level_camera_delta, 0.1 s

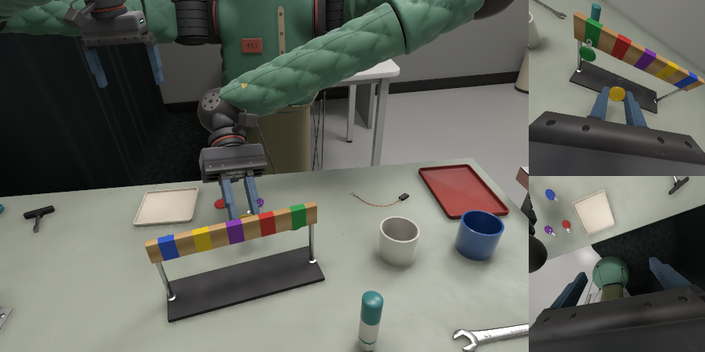R -294 229 705, 0 100 0, -100 0 8, 110. L -70 394 458, 19 54 -82, -93 -18 -33, 27. Camera 475, -5 57 82, 100 9 0

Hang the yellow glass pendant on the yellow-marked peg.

R500500500500500500500 L478496494484503488491
